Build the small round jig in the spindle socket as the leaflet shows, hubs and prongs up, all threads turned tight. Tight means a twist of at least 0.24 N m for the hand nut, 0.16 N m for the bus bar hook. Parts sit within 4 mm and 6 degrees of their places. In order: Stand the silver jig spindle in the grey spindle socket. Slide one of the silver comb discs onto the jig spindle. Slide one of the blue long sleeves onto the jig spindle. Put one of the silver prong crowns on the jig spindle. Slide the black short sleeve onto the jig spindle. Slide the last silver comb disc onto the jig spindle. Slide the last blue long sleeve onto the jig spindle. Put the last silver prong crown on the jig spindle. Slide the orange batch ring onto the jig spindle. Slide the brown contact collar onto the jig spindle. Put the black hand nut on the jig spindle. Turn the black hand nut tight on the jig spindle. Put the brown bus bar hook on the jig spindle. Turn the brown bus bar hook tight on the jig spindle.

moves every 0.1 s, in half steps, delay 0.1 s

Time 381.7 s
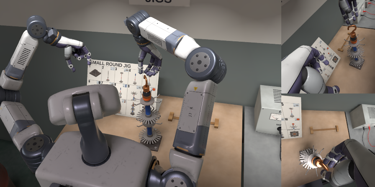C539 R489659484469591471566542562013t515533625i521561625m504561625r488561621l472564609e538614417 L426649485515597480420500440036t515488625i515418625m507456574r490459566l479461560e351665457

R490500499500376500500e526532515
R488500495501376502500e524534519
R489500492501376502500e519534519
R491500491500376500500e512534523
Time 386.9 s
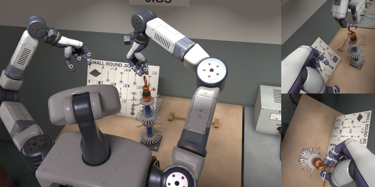C539 R489659481540591485415542532014t515532624i521561625m504561625r487562621l472564610e543630427 L426649485515597480420500440036t515488625i515418625m507456574r490459566l479461560e351665457

R503500494500426500500
hold
R500500500
hold
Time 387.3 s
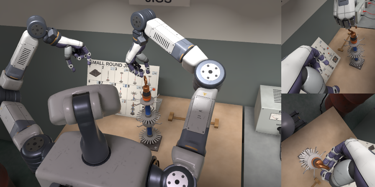C539 R489659481542591499409542503014t515532624i521561625m504561625r487562621l472564610e543632428 L426649485515597480420500440036t515488625i515418625m507456574r490459566l479461560e351665457

R500500500500500500500
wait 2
R502520499500476500500
R503538496500460500500
R500542500500490500500
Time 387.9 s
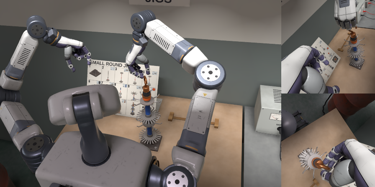C539 R490663480542591505410542489014t515532624i521561625m504561625r487562621l472564610e544635429 L426649485515597480420500440036t515488625i515418625m507456574r490459566l479461560e351665457

R498532505500538500500e515504494
R498520508500582500500e512486489
R496508509500610500500e513476482
R496502509500620500500e509470479
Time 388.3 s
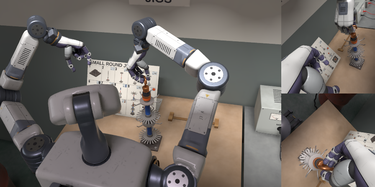C539 R489668481540590484416543534015t515531624i521561625m504562625r487562621l472564610e546634427 L426649486515597480420500440036t515488625i515418625m507456574r490459566l479461560e351665457

R499500512500624500500t500501500e506466477
R502500512502624499500e501466477
R504500512502624499500t501502500e497464477
R507500508501622502500e493462479
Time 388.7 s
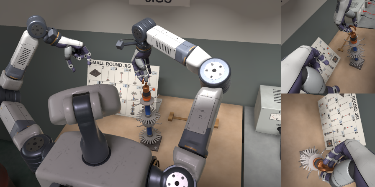C539 R488668482513590459474543587016t514531624i521561625m504562625r487562621l472564610e546627423 L426649486515597480420500440036t515488625i515418625m507456574r490459566l479461560e351665457

R508500507501624502500t502503500e489462479
R510500506500624500500e481464481
R511502503500624500500t502503500e475466484
R512500501500624500500m499499500e475470486
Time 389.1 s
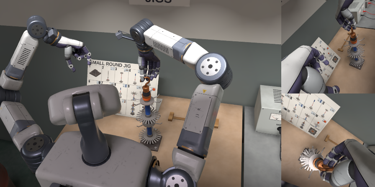C539 R489668484475591465551542575015t514531625i521561625m504562625r487562621l472564610e543619419 L426649485515597480420500440036t515488625i515418625m507456574r490459566l479461560e351665457

R510500497499622498500e471472488
R509502495499624498500e466474491
R509502495500620500500t502503499e468478492
R508500493500600500500
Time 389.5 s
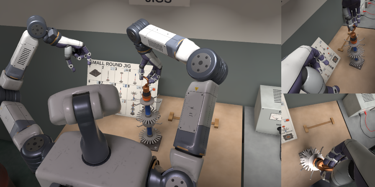C539 R490668484458591497590542507014t515532625i521561625m503561625r487562621l472564610e537614417 L426649485515597480420500440036t515488625i515418625m507456574r490459566l479461560e351665457

R504498495500568500500
R500488500500514500500
R497474504500462500500m501500500r501499500
R497464506500418500500e511504499
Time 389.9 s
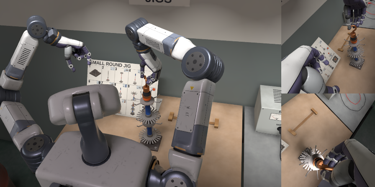C539 R491665484458591503590542493012t516534624i521561625m503561626r488562621l472564610e535613416 L426649486515597480420500440036t515488625i515418625m507456574r490459566l479461560e351665457

R493464508500390500500t499499500e514508501
R490474507500378500500e522514506
R488486504500376500500t499498501r499501500e525522512
R489496501500378500500e525526514
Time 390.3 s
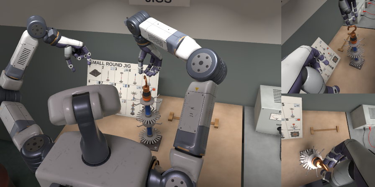C539 R489660484469591471565543563013t516533624i521561625m504561625r488561622l472564610e539616417 L426649485515597480420500440036t515488625i515418625m507456574r490459566l479461560e351665457

R487498498500378500500e524530514
R488500495500378500500e520532516
R489500492500376500500e517534518
R493500492500376500500e513534520
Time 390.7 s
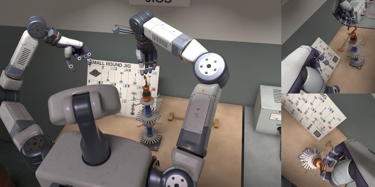C539 R488659483504590458492543590014t515532625i521561625m504561625r487562622l472564610e543622421 L426649485515597480420500440036t515488625i515418625m507456574r490459566l479461560e351665457

R495500491500376500500e507534521
R496502488500378500500e502534521
R498502488500376500500e498534522
R502500487500376500500e494530522
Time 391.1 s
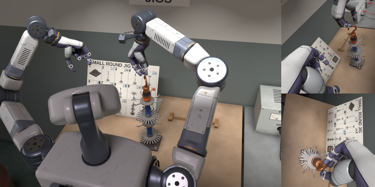C539 R489659481536591477425542550014t515532625i521561625m504561625r487562622l472564610e544629426 L426649486515597480420500440036t515488625i515418625m507456574r490459566l479461560e351665457

R503500489500384500500e491528521
R503500494500428500500e493516513
R502500499498472501500
R502500499
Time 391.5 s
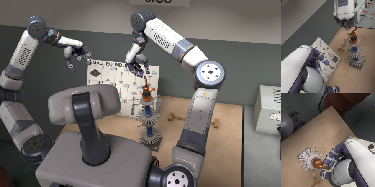C539 R489659481542591499409542503014t515532625i521561625m504561625r487562622l472564610e543633429 L426649486515597480420500440036t515488625i515418625m507456574r490459566l479461560e351665457

hold
hold
R502520499500482500500
R501538497502470499500
R500540500500496500500
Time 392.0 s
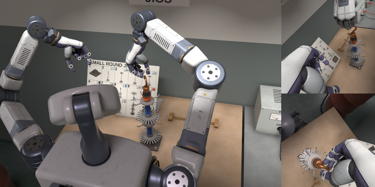C539 R490662480542591502409542495014t515532625i521561625m504561625r487562622l472564610e544636429 L426649485515597480420500440036t515488625i515418625m507456574r490459566l479461560e351665457

R498530505500540500500e513502495
R498518508500582500500e513484486
R496508509500608500500e513476482
R499502510500620500500t500501499e510472481
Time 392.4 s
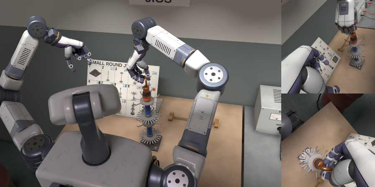C539 R489668481541590487414543528015t515531625i521561625m504561625r487563622l472564610e546634427 L426649486515597480420500440036t515488625i515418625m507456574r490459566l479461560e351665457

R501502511500622500500r500499500e506468478
R503502510502622499500r501498500e501466477
R503500510502622499500e497464477
R506500511501622502500t500503499m499500500e491464480
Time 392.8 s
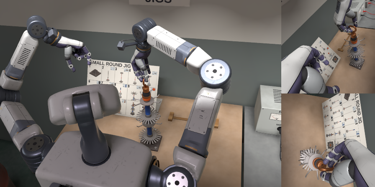C539 R489668482516590461467543584016t515531625i521561625m504561625r487563622l472564610e547627423 L426649486515597480420500440036t515488625i515418625m507456574r490459566l479461560e351665457

R507500508501620502500e487464480
R509500504500620500500t500504499e482466483
R511500503500622500500t501504499e478468485
R512500501500624500500r500498499e475470486
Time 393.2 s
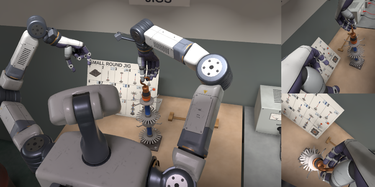C539 R489668483480591463544542579015t515531624i521561625m504561625r488562622l472564610e543620419 L426649485515597480420500440036t515488625i515418625m507456574r490459566l479461560e351665457

R511500499500624500500t501504499e472472490
R509500495500622500500t500504499e468474492
R509500495500618500500t500505499e469478494
R506500494500598500500e475486495
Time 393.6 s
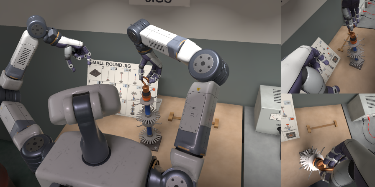C539 R490668484458591493589543516015t515531624i521561625m504562625r487562622l472564610e537614417 L426649485515597480420500440036t515488625i515418625m507456574r490459566l479461560e351665457

R504498495499568498500m500500499e483490498
R502486499499514498500
R500474504500462500500r500497499
R497462506501418502500t500502500m501498499e512504498
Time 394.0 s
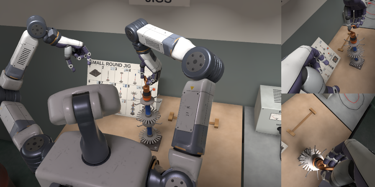C539 R491667484459591506590542487012t515534624i521561625m504563625r487563622l472564610e536613417 L426649486515597480420500440036t515488625i515418625m507456574r490459566l479461560e351665457

R491464505500390500500t500500501m501498500r500499500e514510501
R488474504499378498500t500497501m500499501r500501501e519516506
R488486504500376500500m500500501r500502501e525520509
R488496504500376500500e525526514
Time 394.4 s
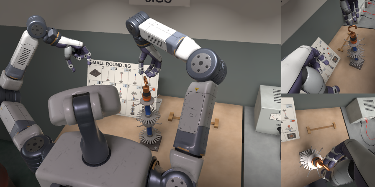C539 R489660484467591475573542554012t515534624i521561625m504561625r487561622l472564610e540616418 L426649485515597480420500440036t515488625i515418625m507456574r490459566l479461560e351665457

R488500499500376500500t500499500e523530517
R490500494500376500500e519532519
R491500491500378500500e515534519
R491500491500376500500e510536522
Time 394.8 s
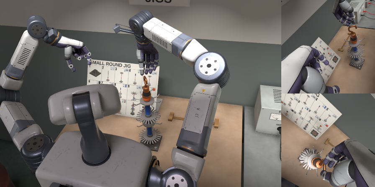C539 R488660483499591458503542591013t515533624i521561625m504561625r487562622l472564610e544623421 L426649485515597480420500440036t515488625i515418625m507456574r490459566l479461560e351665457

R493500492500376500500e505534522
R496500488500374500500e501532522
R500502487500376500500e498532522
R502500487500376500500e494530522
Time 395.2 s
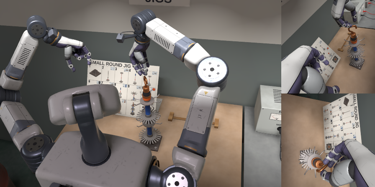C539 R488659481533591473431542559013t515532624i521561625m504561625r487562622l472564610e544630426 L426649486515597480420500440036t515488625i515418625m507456574r490459566l479461560e351665457

R503500489499384498500e488526520
R503500494500426500500e491516514
R502502499500472500500
hold
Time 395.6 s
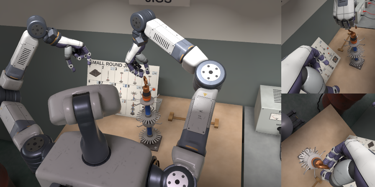C539 R489660481542591499409542504013t515532624i521561625m504561625r487562622l472564610e543633429 L426649486515597480420500440036t515488625i515418625m507456574r490459566l479461560e351665457

hold
hold
R501518497498470501500
R504536495498448501500
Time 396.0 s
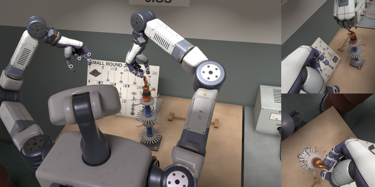C539 R489661480542591502409542496013t515532624i521561625m504561625r487562622l472564610e543635429 L426649485515597480420500440036t515488625i515418625m507456574r490459566l479461560e351665457

R504540498498480501500
R499530503499530498500e513504495
R496520505499572498500e512488489
R495508507500598500500e512480484
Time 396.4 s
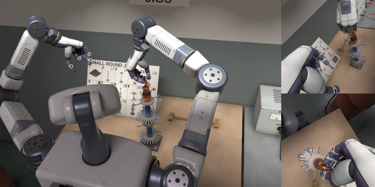C539 R490668481543590496410543507014t515532625i521561625m504561625r487562622l472564610e545637429 L426649486515597480420500440036t515488625i515418625m507456574r490459566l479461560e351665457

R496502509500610500500e511476483
R499502512502612499500e508472482
R501502511502612499500e506470481
R503500510500610500500e501470481
